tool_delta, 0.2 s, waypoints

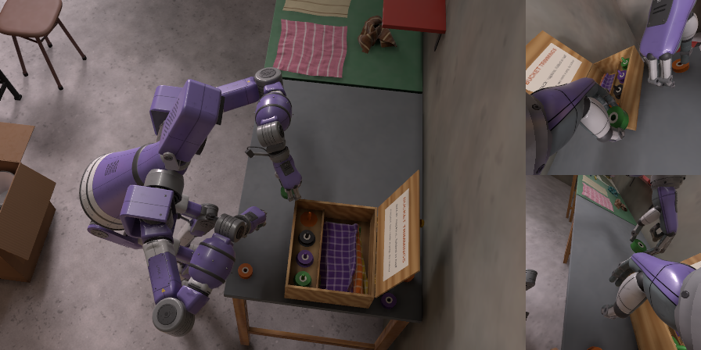R -51 1682 754, 0 100 -1, 64 1 77, 49, tips 15 15 124, 24 79 125, 7 78 125, -10 40 66. L 68 1639 866, 8 100 4, -50 1 87, 41, tips 15 -18 124, 24 -74 126, 6 -74 125, -10 -42 56. Base. Camera 2583, -1 87 49, 100 1 0

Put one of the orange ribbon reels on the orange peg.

R500500500500500500501t500500500i500500500m500500500r500500499 L500500500500500500486t501486497i499508499m500507498r500500501 B501490500
